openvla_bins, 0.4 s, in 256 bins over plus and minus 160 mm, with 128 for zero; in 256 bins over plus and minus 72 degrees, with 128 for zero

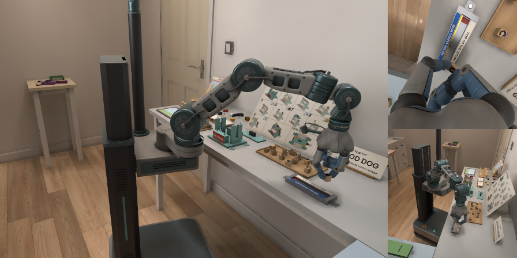R 440 147 889, -2 93 36, 98 -5 21, 18, tips 0 -18 158, -22 0 94, 0 19 157, 16 0 122. Base. Camera 528, 2 -93 -36

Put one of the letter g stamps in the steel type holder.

123 148 119 128 100 118 5 128 128 128 128 128 128 128 128 128 128 128 128 128 128 128
